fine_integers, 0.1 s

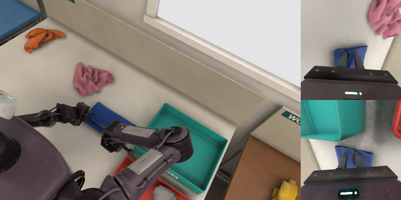R 439 -75 850, 57 0 -82, -82 -1 -57, 22. L 428 169 849, 58 0 -82, 82 0 58, 22. Base. Camera 72 -309 1872, 51 21 -83, 54 -84 12
43851,-7464,84988,-18808,18711,-5945,2195,42847,16912,84946,18695,18701,5956,2193,0,0,0

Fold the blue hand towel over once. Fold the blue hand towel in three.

43846,-7461,84960,-18814,18714,-5941,2211,42853,16942,84896,18702,18703,5957,2208,-2,1,0
